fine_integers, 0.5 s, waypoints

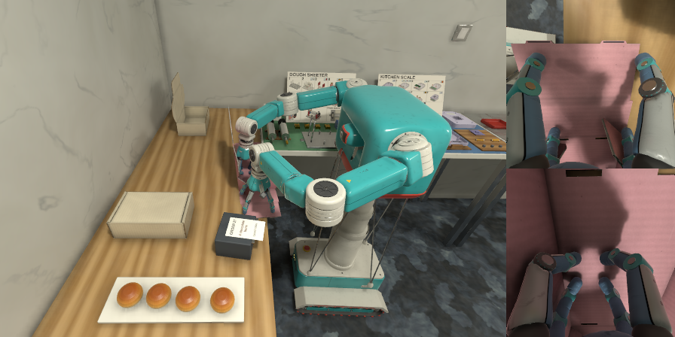R 539 -24 15, 0 0 -100, -80 60 0, 35, tips 0 -24 123, 24 0 123, 0 24 123, -25 0 123. L 486 187 24, 4 0 -100, 59 81 2, 126, tips 0 72 123, 72 0 123, 0 -73 123, -73 0 123. Base. Camera 500 903 692, 1 -81 -59, -100 -3 3
53912,-2422,1519,-13956,28120,-33,3532,0,-2446,12317,2430,0,12308,0,2426,12301,-2457,0,12310,48597,18683,2401,9633,29510,188,12610,0,7221,12337,7230,0,12317,0,-7272,12315,-7321,0,12286,0,0,0

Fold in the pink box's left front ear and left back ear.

53824,-2576,294,-13978,28168,-101,4036,0,-2450,12325,2356,0,12382,0,2878,12495,-2542,0,12330,48354,13396,2251,9681,29541,214,12610,0,7273,12345,7231,0,12349,0,-7213,12324,-7118,0,12388,-1,0,4
